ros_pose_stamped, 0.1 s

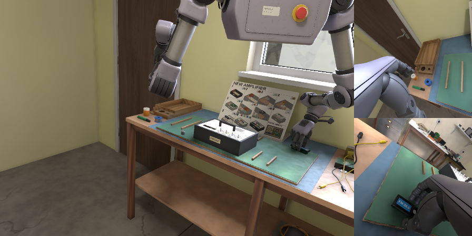R 242 -379 36, 0 0 -100, -49 87 0, 40, tips 15 19 124, 23 75 125, 5 74 125, -11 40 66, -27 38 59. L 440 320 353, 0 0 -100, -100 0 0, 96, tips 15 12 123, 26 -105 124, 5 -106 125, -16 -106 122, -40 -102 103. Base. Camera -838 354 536, 94 -8 -32, -7 -100 7
right_pose: {position: {x: 0.2419, y: -0.3788, z: 0.0358}, orientation: {x: -0.256, y: 0.967, z: -0.002, w: 0.001}}
right_gripper: {position: 0.0402}
right_thumb: {thumb_x: 0.0150, thumb_y: 0.0194, thumb_z: 0.1244}
right_index: {index_x: 0.0230, index_y: 0.0748, index_z: 0.1252}
right_middle: {middle_x: 0.0050, middle_y: 0.0743, middle_z: 0.1251}
right_ring: {ring_x: -0.0113, ring_y: 0.0397, ring_z: 0.0664}
right_little: {little_x: -0.0271, little_y: 0.0377, little_z: 0.0590}
left_pose: {position: {x: 0.4399, y: 0.3199, z: 0.3532}, orientation: {x: 0.708, y: -0.707, z: -0.001, w: 0.001}}
left_gripper: {position: 0.0960}
left_thumb: {thumb_x: 0.0150, thumb_y: 0.0120, thumb_z: 0.1231}
left_index: {index_x: 0.0259, index_y: -0.1055, index_z: 0.1244}
left_middle: {middle_x: 0.0050, middle_y: -0.1062, middle_z: 0.1253}
left_ring: {ring_x: -0.0161, ring_y: -0.1063, ring_z: 0.1217}
left_little: {little_x: -0.0397, little_y: -0.1020, little_z: 0.1032}
base: {forward: 0.0000, left: 0.0000, turn_left: 0.000}

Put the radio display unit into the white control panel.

right_pose: {position: {x: 0.2417, y: -0.3782, z: 0.0357}, orientation: {x: -0.256, y: 0.967, z: -0.002, w: 0.001}}
right_gripper: {position: 0.0380}
right_thumb: {thumb_x: 0.0149, thumb_y: 0.0214, thumb_z: 0.1244}
right_index: {index_x: 0.0230, index_y: 0.0738, index_z: 0.1252}
right_middle: {middle_x: 0.0050, middle_y: 0.0733, middle_z: 0.1251}
right_ring: {ring_x: -0.0114, ring_y: 0.0396, ring_z: 0.0664}
right_little: {little_x: -0.0274, little_y: 0.0380, little_z: 0.0595}
left_pose: {position: {x: 0.4396, y: 0.3203, z: 0.3534}, orientation: {x: 0.708, y: -0.707, z: -0.001, w: 0.001}}
left_index: {index_x: 0.0259, index_y: -0.1054, index_z: 0.1244}
base: {forward: 0.0000, left: 0.0001, turn_left: 0.000}
